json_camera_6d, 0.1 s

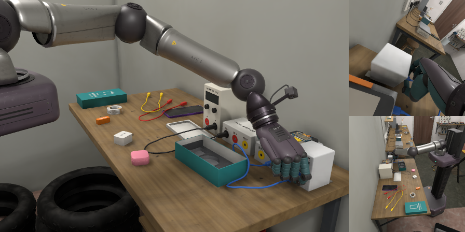R 258 147 728, 15 92 36, 40 28 -88, 4, tips 16 34 107, 19 61 109, 6 45 63, -10 43 56, -22 42 51. Base. Camera 408, 0 -94 -35
{"arm": {"position": [0.258, 0.147, 0.728], "rotation": [0.907, -0.270, 0.324, 0.395, 0.276, -0.876], "gripper": 0.004, "thumb": [0.016, 0.034, 0.107], "index": [0.019, 0.061, 0.109], "middle": [0.006, 0.045, 0.063], "ring": [-0.010, 0.043, 0.056], "little": [-0.022, 0.042, 0.051]}, "base": [0.000, 0.000, 0.000]}

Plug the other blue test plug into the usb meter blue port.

{"arm": {"position": [0.263, 0.145, 0.732], "rotation": [0.913, -0.267, 0.307, 0.379, 0.286, -0.880], "gripper": 0.000, "thumb": [0.021, 0.060, 0.088], "index": [0.024, 0.033, 0.087], "middle": [0.006, 0.045, 0.063], "ring": [-0.010, 0.043, 0.056], "little": [-0.022, 0.042, 0.051]}, "base": [0.000, 0.000, -0.001]}
